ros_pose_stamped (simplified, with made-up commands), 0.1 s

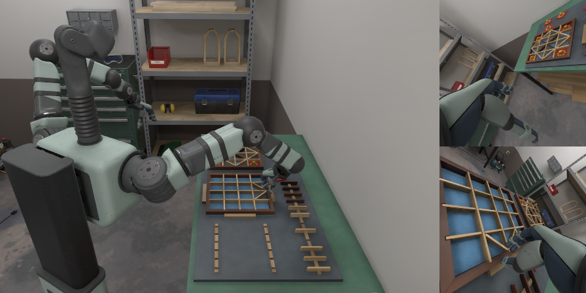R 537 -375 72, 4 -1 -100, 51 86 1, 18, tips 12 24 105, 20 54 106, 5 55 105, -8 34 55. L 482 184 253, 0 0 -100, -100 0 0, 81, tips 13 10 103, 18 -89 104, 3 -89 105, -11 -90 102. Base. Camera -457 -706 834, 76 43 -48, 49 -87 1
right_pose: {position: {x: 0.5367, y: -0.3745, z: 0.0719}, orientation: {x: 0.264, y: 0.964, z: 0.000, w: 0.019}}
right_gripper: {position: 0.0175}
right_thumb: {thumb_x: 0.0123, thumb_y: 0.0244, thumb_z: 0.1046}
right_index: {index_x: 0.0196, index_y: 0.0540, index_z: 0.1055}
right_middle: {middle_x: 0.0048, middle_y: 0.0550, middle_z: 0.1055}
right_ring: {ring_x: -0.0081, ring_y: 0.0336, ring_z: 0.0548}
left_pose: {position: {x: 0.4824, y: 0.1840, z: 0.2534}, orientation: {x: 0.707, y: -0.707, z: -0.001, w: 0.000}}
left_gripper: {position: 0.0806}
left_thumb: {thumb_x: 0.0126, thumb_y: 0.0103, thumb_z: 0.1033}
left_index: {index_x: 0.0178, index_y: -0.0890, index_z: 0.1043}
left_middle: {middle_x: 0.0034, middle_y: -0.0895, middle_z: 0.1053}
left_ring: {ring_x: -0.0106, ring_y: -0.0901, ring_z: 0.1021}
base: {forward: 0.0000, left: 0.0000, turn_left: 0.000}

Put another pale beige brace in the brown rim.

right_pose: {position: {x: 0.5392, y: -0.4125, z: 0.0724}, orientation: {x: 0.339, y: 0.941, z: 0.000, w: 0.014}}
right_gripper: {position: 0.0176}
right_thumb: {thumb_x: 0.0126, thumb_y: 0.0245, thumb_z: 0.1048}
right_index: {index_x: 0.0197, index_y: 0.0543, index_z: 0.1055}
right_middle: {middle_x: 0.0048, middle_y: 0.0543, middle_z: 0.1053}
right_ring: {ring_x: -0.0081, ring_y: 0.0336, ring_z: 0.0545}
left_pose: {position: {x: 0.4825, y: 0.1834, z: 0.2534}, orientation: {x: 0.707, y: -0.707, z: -0.001, w: 0.001}}
base: {forward: 0.0000, left: 0.0001, turn_left: 0.000}
